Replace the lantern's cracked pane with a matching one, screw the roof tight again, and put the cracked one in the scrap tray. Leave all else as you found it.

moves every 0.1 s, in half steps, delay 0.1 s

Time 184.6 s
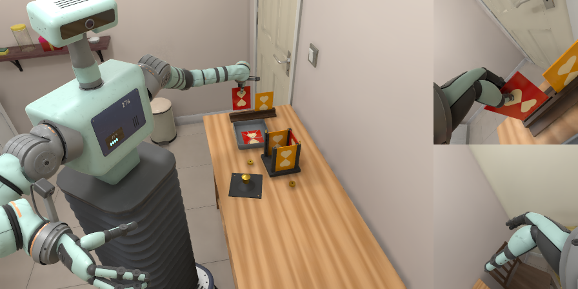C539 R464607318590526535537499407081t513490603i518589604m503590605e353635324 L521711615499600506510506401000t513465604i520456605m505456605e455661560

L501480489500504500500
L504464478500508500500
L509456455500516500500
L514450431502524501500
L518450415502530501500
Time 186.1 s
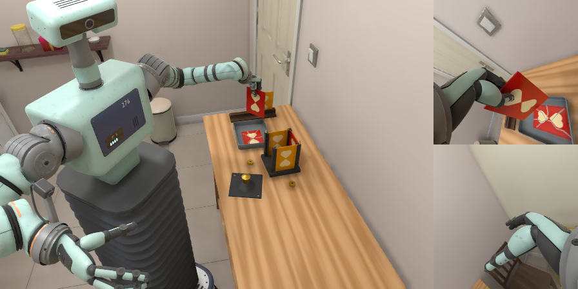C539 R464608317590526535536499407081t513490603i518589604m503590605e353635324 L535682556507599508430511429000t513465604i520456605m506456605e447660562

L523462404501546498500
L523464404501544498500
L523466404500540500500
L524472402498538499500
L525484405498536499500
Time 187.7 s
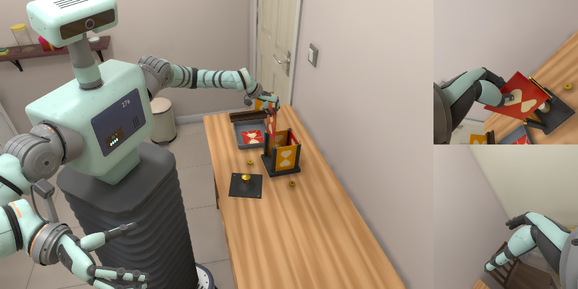C539 R464608317590526535537499407081t513490603i518589604m503590605e353635324 L546680512513599503402513486000t513465604i520456605m506456605e465659558

hold
L499496502
L498496504
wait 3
L499504502
L497512501501498498500
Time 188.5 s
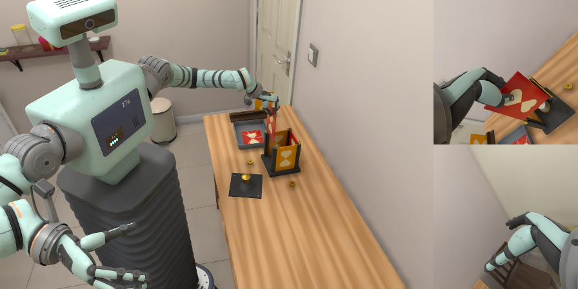C539 R464608317590526535537499407081t513490603i518589604m503590605e353635324 L546680512513599503402513486000t513465604i520456605m506456605e465658558

L497514501t504466479
L499514502
L500512500
L500508500
L499506502
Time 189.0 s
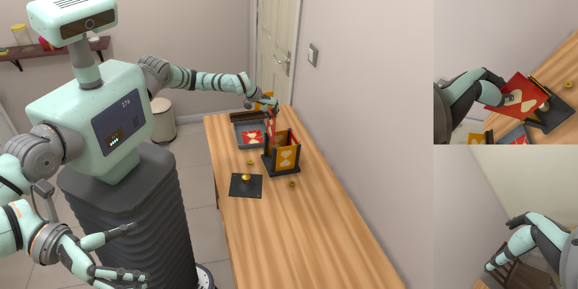C539 R464608317590526535537499407081t513490603i518589604m503590605e353635324 L545684513513599503402514485000t513465604i520456605m506456605e463661557

hold
L498500499
L498498499
hold
hold
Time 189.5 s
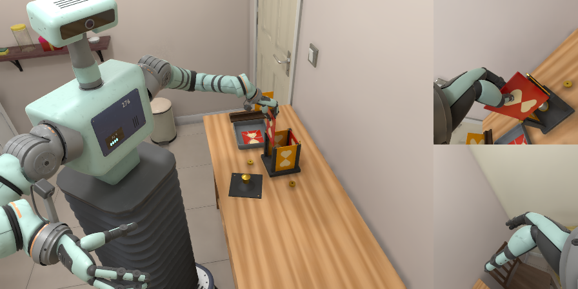C539 R464608317590526535537499407081t513490603i518589604m503590605e353635324 L545685513513599503402514485000t513465604i520456605m506456605e462661557

hold
L500496500
L501496498500498500500
L499498497
hold
L500502500
L499506502
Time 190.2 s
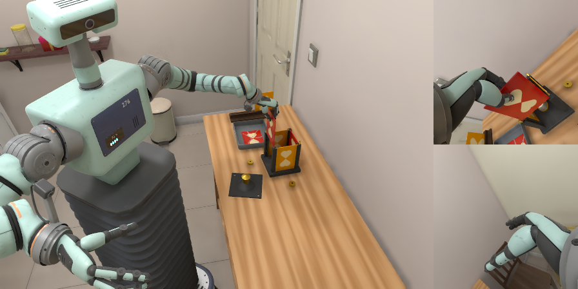C539 R464608317590526535537499407081t513490603i518589604m503590605e353635324 L545685512513599503402514484000t513465604i520456605m506456605e463662557

L499508502
L498508499
L498504499
hold
hold
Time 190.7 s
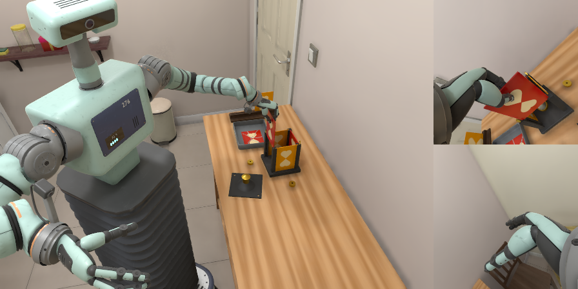C539 R464608317590526535537499407081t513490603i518589604m503590605e353635324 L545688512513599503402514484000t513465604i520456605m506456605e462663556

L499508502
L499520502
L499526502
L501528503
L500534500
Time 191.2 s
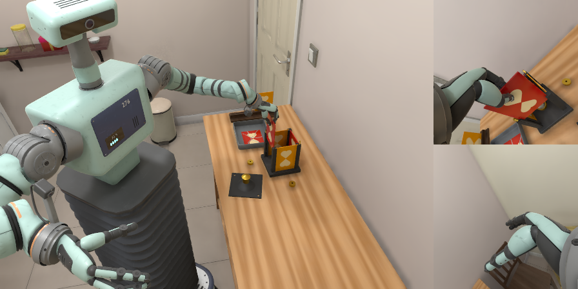C539 R464608317590526535537499407081t513490603i518589604m503590605e353635324 L545692512513599503402514484000t513465604i520456605m506456605e461664555

L500540500
L499544502e491510496
L499546502
L498546499497500501500
L498546499
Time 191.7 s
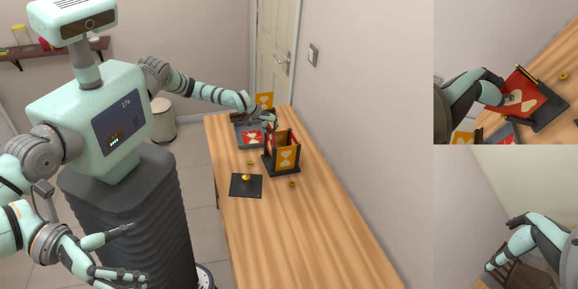C539 R464608317590526535537499407081t513490603i518589604m503590605e353635324 L546704513513599503402514484000t513465604i520456605m506456605e458668554

L499546502
L500544500
L500534500
L497524501
L499514502
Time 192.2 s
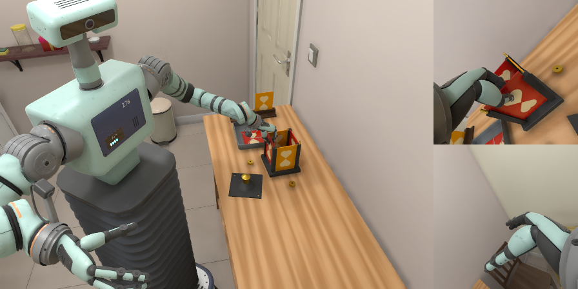C539 R464608317590526535537499407081t513490603i518589604m503590605e353635324 L546717512513599502402513484000t513465604i520456605m506456605e456672551

L500508500
L500504500
hold
L499498502
hold
hold
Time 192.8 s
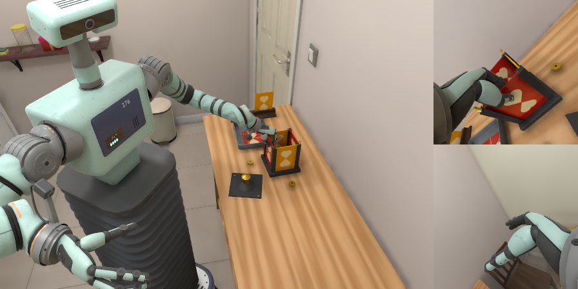C539 R464608317590526535537499407081t513490603i518589604m503590605e353635324 L546720512513599502402513484000t513465604i520456605m506456605e456673550

hold
Lt502481492i497510496m499510495
Lt501500500i500501500m500501500
Lt500501500i500499500m500499500
Lt500501500i501498500m499498500
Lt500501499i500498499m500498499
Lt500502499i500497499m500497499
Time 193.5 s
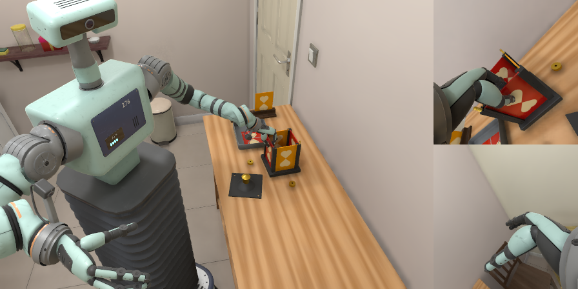C539 R464608317590526535537499407081t513490603i518589604m503590605e353635324 L546720512513599502402513484001t513468604i520454606m506454605e456673550

Lt500508500i500492500m499492500
Lt500513500i500487500m499487500
Lt500517501i500483501m499483501
Lt500518500i500482500m500482500
Lm500487500
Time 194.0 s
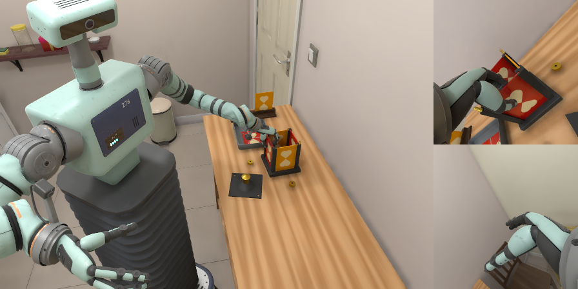C539 R464608317590526535537499407081t513490603i518589604m503590605e353635324 L546720512513599502402513484021t513477604i520444605m506444605e456673550

Li500493500
hold
hold
hold
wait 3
L500488500
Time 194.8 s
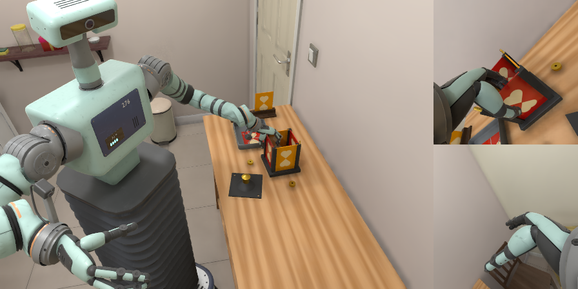C539 R464608317590526535537499407081t513490603i518589604m503590605e353635324 L546720512513599502402513484052t513493604i520428605m506428605e456673550

L500474500
L498462499
L500450500e509482513
L494448499502500496500e504482515
L483454498504502493500
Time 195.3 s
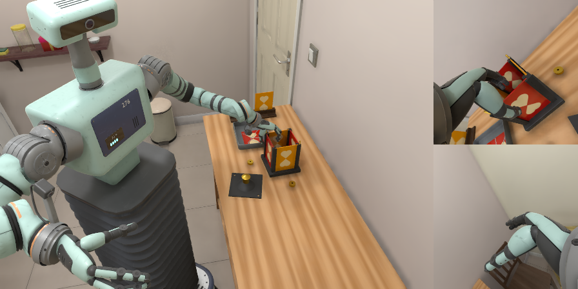C539 R464608317590526535537499407081t513490603i518589604m503590605e353635324 L546712512513599502402513484052t513493604i520428605m506428605e457670552

L462472495504506487500
L436494489505510480500
L420512481506512479500
L415524469508514479500
L425530454507514486500e432516484
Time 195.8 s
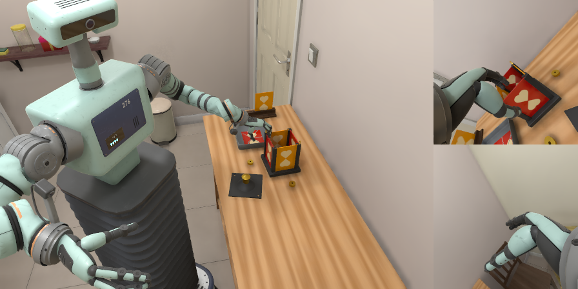C539 R464608317590526535537499407081t513490603i518589604m503590605e353635324 L533707510527596506404527492052t513493604i520428605m506428605e443670555

L442534436504516496500e466520479
L463538426503516508500e500526473
L480544423503516521500
L487554436505516529500
L493566456506514532500
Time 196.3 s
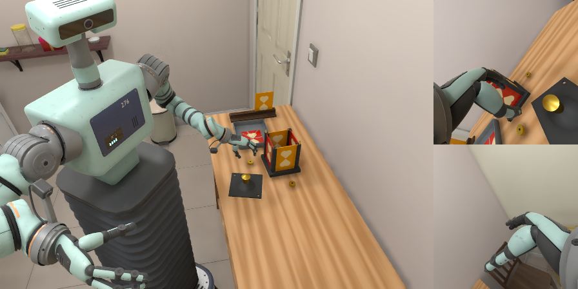C539 R464607317590526535536499407081t513490603i518589604m503590605e353635324 L519718492527596506404527507052t513493604i520428605m506428605e436677548

L499560475505510525500
L500540491504506515500
L498522499500502509500
L499510502
hold
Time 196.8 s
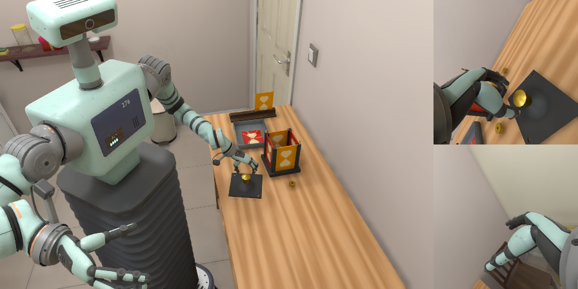C539 R464608317590526535537499407081t513490603i518589604m503590605e353635324 L517732485509599509402508516052t513493604i520428605m506428605e443681543

hold
L502498501
hold
hold
hold
L500508500e508498502
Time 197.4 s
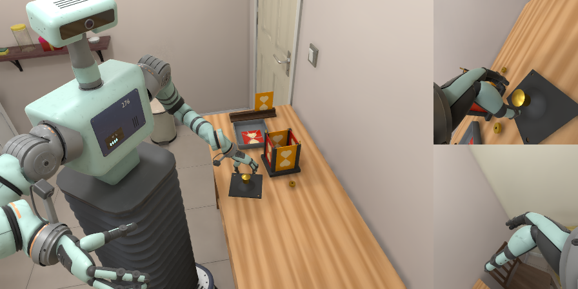C539 R464608317590526535537499407081t513490603i518589604m503590605e353635324 L517732485509599509401507515052t513493604i520428605m506428605e444681543

L502518501502502501500e509500500
L502524501e504502496
L502524501
L502518501
L500512500
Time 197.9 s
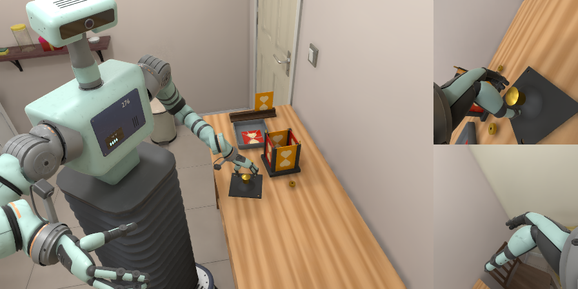C539 R464608317590526535537499407081t513490603i518589604m503590605e353635324 L518738485508599510402507516052t513493604i520428605m506428605e445681542

L500508500
L499504502
hold
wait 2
Lt500493500i500505500m500506500
Lt500487500i500511500m500511500
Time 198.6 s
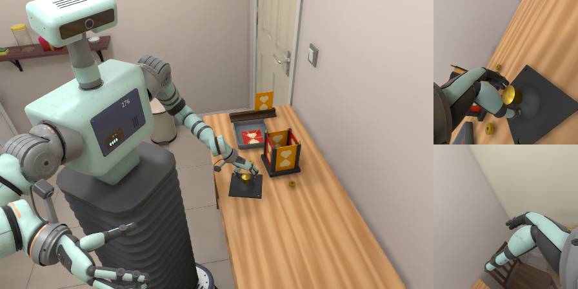C539 R464608317590526535537499407081t513490603i518589604m503590605e353635324 L518740485508599510402507516052t513493604i520428605m506428605e445682541

Lt500487500i500512500m500512500
Lt500489500i500512500m500512500
Lt500499500i500502500m500501500
Lt500496499i500502499m500501499
Lt501491498i499504499m500502499
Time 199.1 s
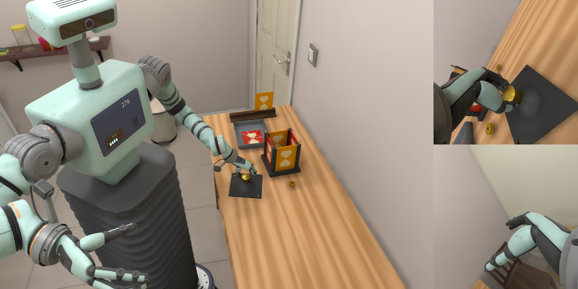C539 R464608317590526535537499407081t513490603i518589604m503590605e353635324 L518740485508599510402507516028t513481604i520440606m506441605e445682541

Lm500504499
L500498500t501490498i499506499m500505499
Li499507499
L500494500m500505499
L500490500
L499486502
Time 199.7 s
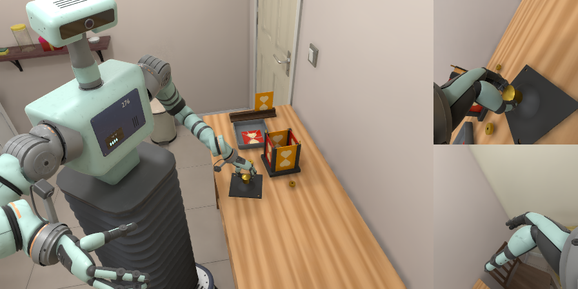C539 R464608317590526535537499407081t513490603i518589604m503590605e353635324 L518740485508599510402507516024t513479604i520441606m506442605e445682541

L499484502
L500484500
L502488501
L501492503
L500494500
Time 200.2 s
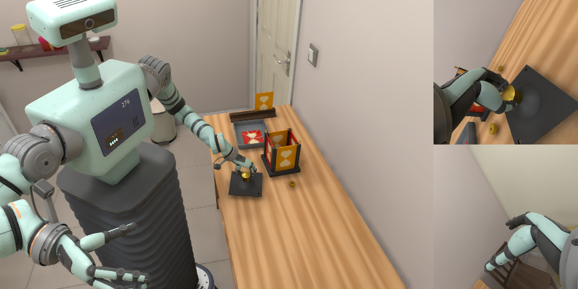C539 R464608317590526535537499407081t513490603i518589604m503590605e353635324 L518737485508599510402507516024t513479604i520441606m506443605e445681542

hold
hold
hold
L499478502500498500500
L499458502500496500500
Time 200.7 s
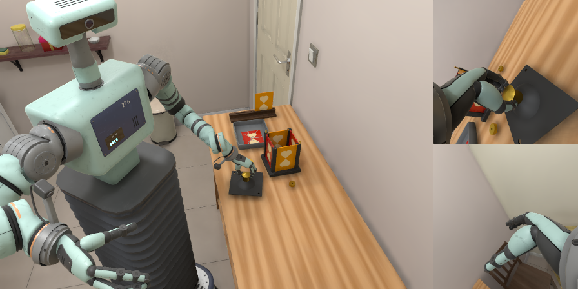C539 R464608317590526535537499407081t513490603i518589604m503590605e353635324 L518737485508599510402507516024t513479604i520441606m506443605e445681542

L501440503500496500500e502496505
L501424503500494500500e506498505
L503414504500492500500e506502496
L507410504500492500500e508508488
L509410504500492500500e513510482
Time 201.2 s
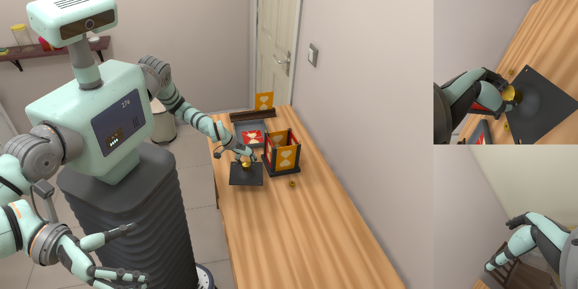C539 R464608317590526535537499407081t513490603i518589604m503590605e353635324 L518719486508599510401507511024t513479604i520441606m506443605e445681543

L512412508500490500500e520514477
L516414512502490501500
L523416516502490501500
L533428523501490498500
L544446533501490498500
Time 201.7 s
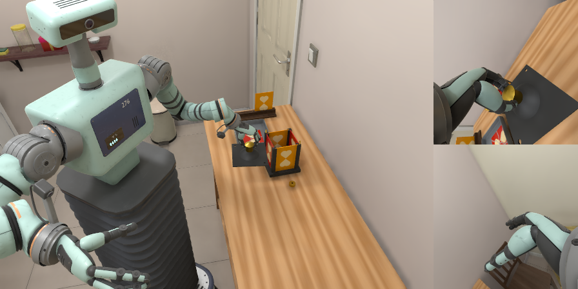C539 R464608317590526535537499407081t513490603i518589604m503590605e353635324 L522696488507599510400506503024t513479604i520441606m506443605e451685535

L557470544500490500500
L565488548500490500500e539480515
L568494552501490498500
L569494554501490498500
L570496552501490498500
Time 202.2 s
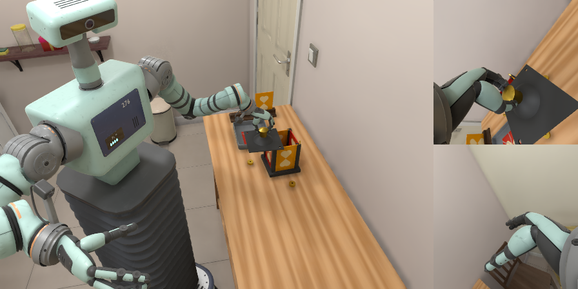C539 R464608317590526535537499407081t513490603i518589604m503590605e353635324 L538689500506599511400506493024t513479604i520441606m506443605e462682536

L571498551501492498500
L566506551501494498500
L558514544501494498500
L537520529501494498500
L517520515
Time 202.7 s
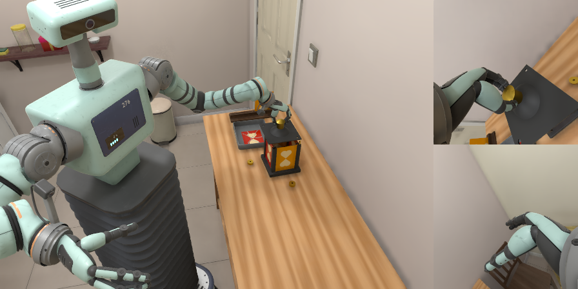C539 R464608317590526535537499407081t513490603i518589604m503590605e353635324 L556691513505599511401506486024t513479604i520441606m506443605e471676538

L505514507
L501506503t500490498i500506499
hold
hold
hold
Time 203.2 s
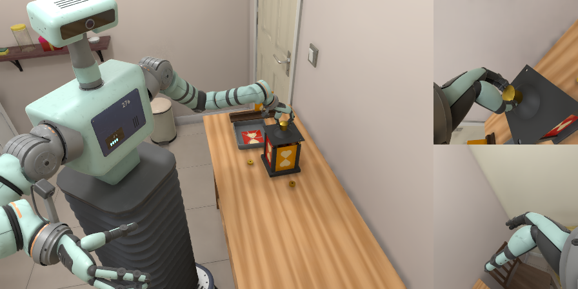C539 R464608317590526535537499407081t513490603i518589604m503590605e353635324 L559694515505599512401507485024t513479604i520441606m506443605e471676538

L498502499
L496508498
L497510501
L497510501
L497512501
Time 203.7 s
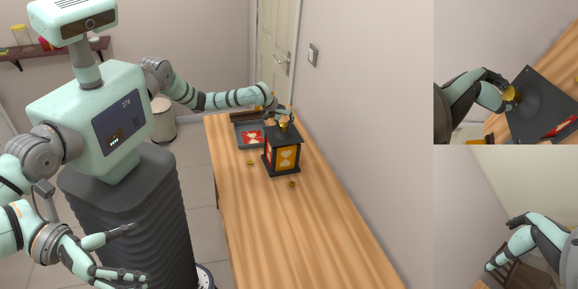C539 R464608317590526535537499407081t513490603i518589604m503590605e353635324 L559697515505599512401507485024t513479604i520442606m506443605e470677538

L497512501
L497510501
L499506502
L500504500
hold
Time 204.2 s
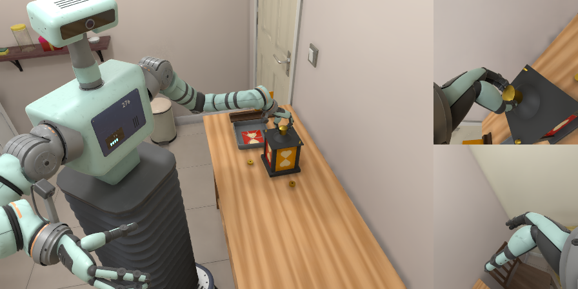C539 R464608317590526535537499407081t513490603i518589604m503590605e353635324 L559700515505599512401507484024t513479604i520442606m506443605e469677538

L497498501
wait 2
L500498500
Lt501492499i499504499m499503499
Lt500497500i500501500m500501500
L499500502t500501500i500499500m500499500
Lt500501500i500499500
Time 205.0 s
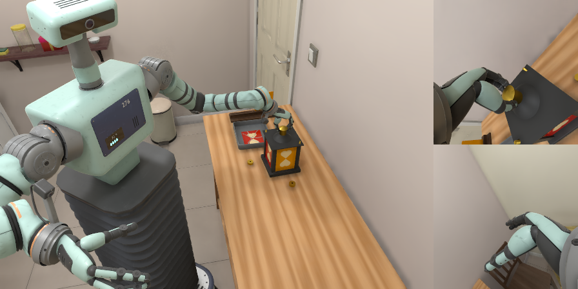C539 R464608317590526535537499407081t513490603i518589604m503590605e353635324 L559701515505599512401507484025t512479604i520441606m505443605e469678538

Lt500502500i500498500m500498500
Lt500502500i500497500m500497500
Lt500506500i500494500m500494500
Lt500511500i500490500m500489500
hold
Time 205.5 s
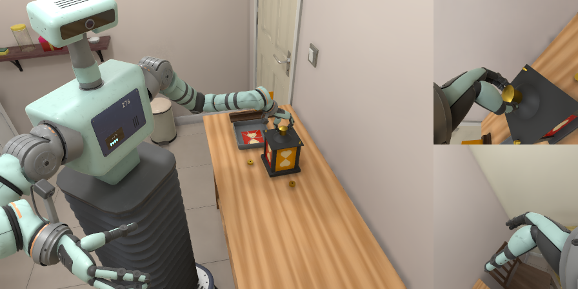C539 R464608317590526535537499407081t513490603i518589604m503590605e353635324 L559701515505599512401507485035t512484604i520436606m506437605e469678538

L498496499
hold
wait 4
L499496502
L499494502
L499480502
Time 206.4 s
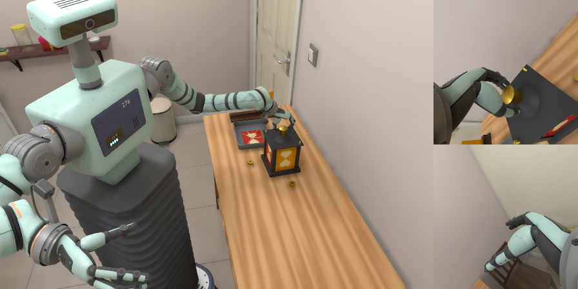C539 R464608317590526535537499407081t513490603i518589604m503590605e353635324 L559701515505599512401507485050t512492604i520429606m506430605e469678538

L500466500
L499452497500498500500
L501446494500496500500
L506446474499492502500e537494478
L511454450497486501500
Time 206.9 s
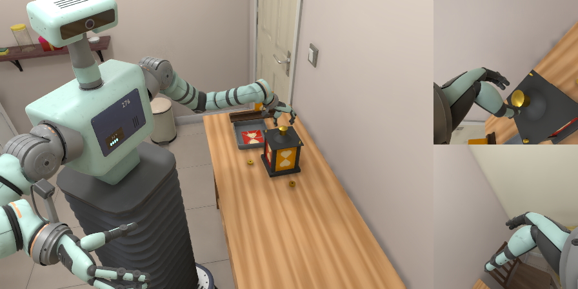C539 R464608317590526535537499407081t513490603i518589604m503590605e353635324 L559691514505599512402507483050t512492604i520429606m506429605e472677537

L516466427497482501500
L518476413497480501500
L519480416497480501500
L517486426497480501500
L511510445497482501500
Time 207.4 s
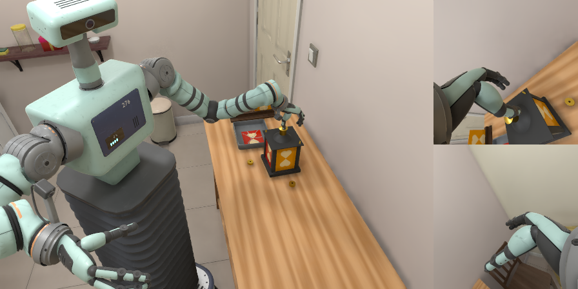C539 R464608317590526535536499407081t513490603i518589604m503590605e353635324 L564683495502599510406505467050t512492604i520429606m506429605e486678517

L507536463496484500500
L503564477496480500500e492510485
L503584486496474500500e487512491
L503592490494474499500e486512488
L501594494494474499500e486512488
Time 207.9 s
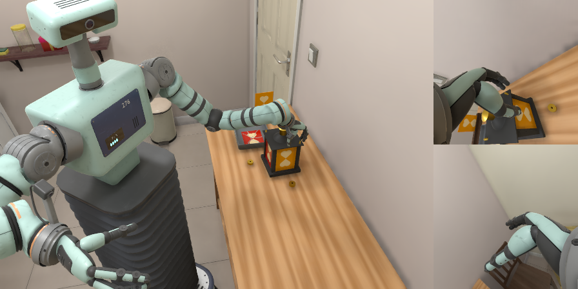C539 R464608317590526535536499407081t513490603i518589604m503590605e353635324 L566696484499600507415503448050t512492604i520429606m506429605e487680507

L500594496496474498500e491510487
L500594496496476498500e495506484
L498592499495476497500e497504483
L497590501495478497500e503500481
L499582502496482498500e507498481
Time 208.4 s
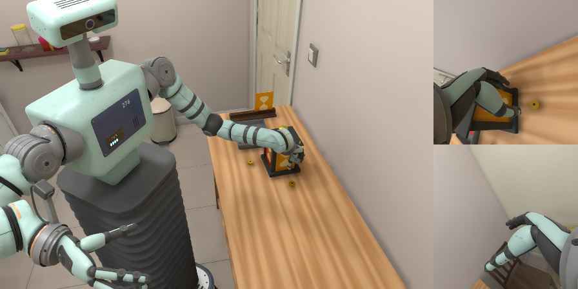C539 R464608317590526535536499407081t513490603i518589604m503590605e353635324 L566723482499600503430501429050t512492604i520429606m506429605e485682503

L499570502496486498500
L499554502498490499500
L499538502498494499500
L499520502498496499500
L499506502
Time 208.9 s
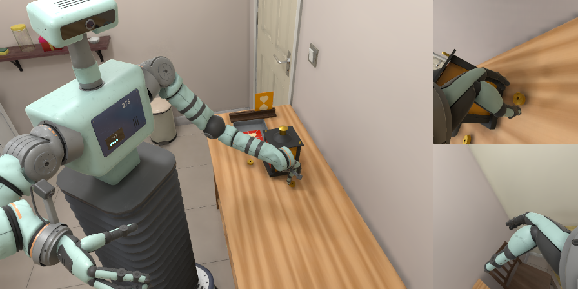C539 R464608317590526535536499407081t513490603i518589604m503590605e353635324 L566742482500600500439500421050t512492604i520429606m506429605e487681498

hold
hold
L498506504t500496500i500501500m500503500
L498514504t500495500i500503500m500505500
L499518502
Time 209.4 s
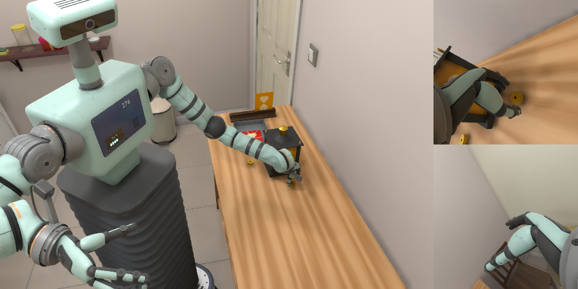C539 R464608317590526535537499407081t513490603i518589604m503590605e353635324 L566744482500600500440500420049t512491604i520429606m506430605e488681497

L499518502i500504500
L499514502t500497500i499501500
L499508502t501493499i499503499m500504499
L499504502t500499500m500501500
L499504502t500502500i500501500
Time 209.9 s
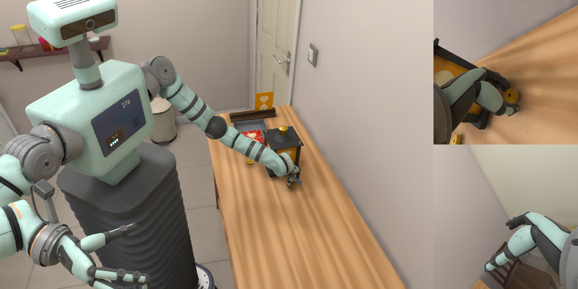C539 R464608317590526535537499407081t513490603i518589604m503590605e353635324 L566749482500600500440500420038t513485604i520433606m506435605e489680495

hold
Lt500502500m500499500
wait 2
Lt500494500i500505500m500505500
Lt500490500
Lt500495500i500506500m500505500
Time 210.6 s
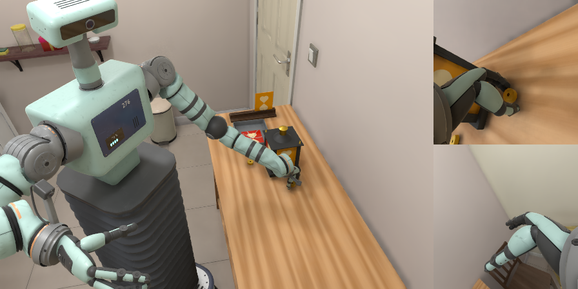C539 R464608317590526535537499407081t513490603i518589604m503590605e353635324 L567749482500600500440500420038t513486604i520435606m506436605e489680495

Lt500496500i500506500m500505500
Lt500497500i500505500m500505500
Li500502499m500501499
Lt501492498i500503499m500502499
Lt501488497i499505499m500503499
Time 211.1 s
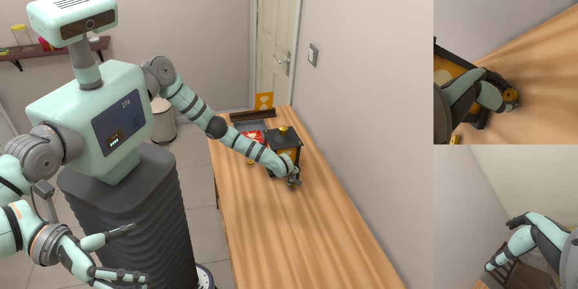C539 R464608317590526535537499407081t513490603i518589604m503590605e353635324 L567749482500600500440500420024t512479605i520442606m506443605e489680495

L499492502i499505499m500504499
L499484502t501489497i499508498m500506498
L499480502
L497480501
L499484502
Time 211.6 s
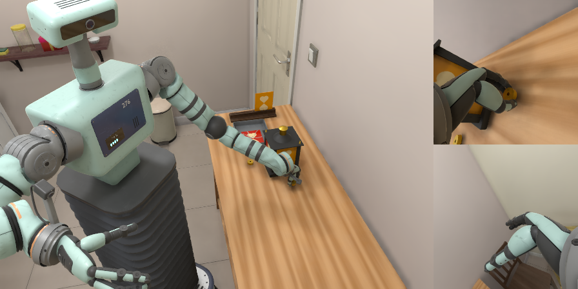C539 R464608317590526535537499407081t513490603i518589604m503590605e353635324 L567747482500600500440500420021t513477604i520442605m506444605e488680496

L499488502
hold
hold
hold
L499474502499498497500
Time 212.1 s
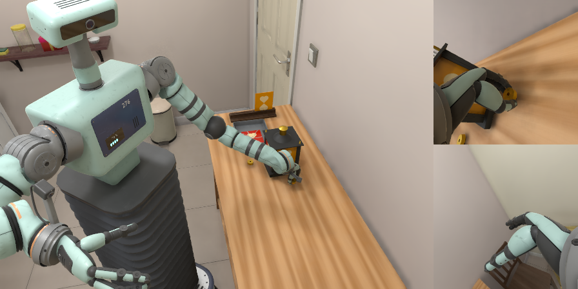C539 R464608317590526535537499407081t513490603i518589604m503590605e353635324 L566745482500600500440500420021t513477604i520443605m506444605e488681496

L499450502499494493500
L497432501498490490500e487508513
L497418501497486487500
L496408503497484483500
L498398504496480480500
